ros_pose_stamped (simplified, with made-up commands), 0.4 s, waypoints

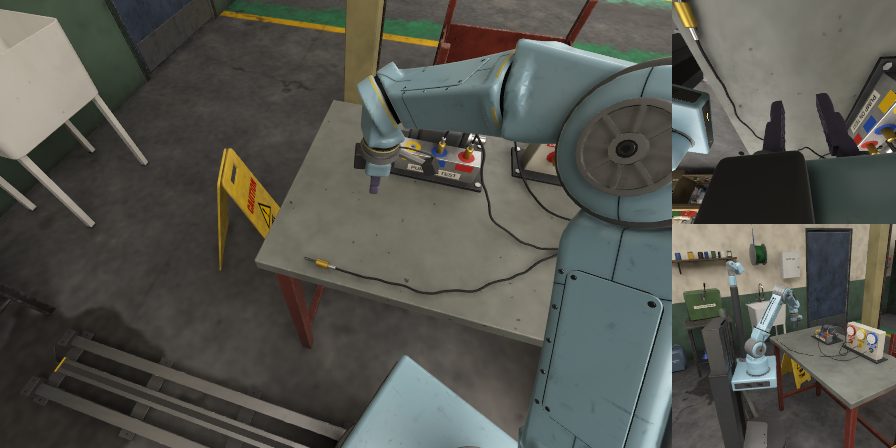R 365 434 136, 0 0 -100, 84 55 0, 32. Base. Camera -5 230 617, 43 35 -83, 63 -77 0
pose: {position: {x: 0.3651, y: 0.4338, z: 0.1363}, orientation: {x: -0.475, y: -0.880, z: 0.000, w: 0.002}}
gripper: {position: 0.0325}
base: {forward: 0.0000, left: 0.0000, turn_left: 0.000}

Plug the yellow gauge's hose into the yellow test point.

pose: {position: {x: 0.2526, y: 0.4327, z: 0.0998}, orientation: {x: -0.537, y: -0.808, z: -0.132, w: 0.202}}
base: {forward: 0.0001, left: -0.0002, turn_left: 0.000}
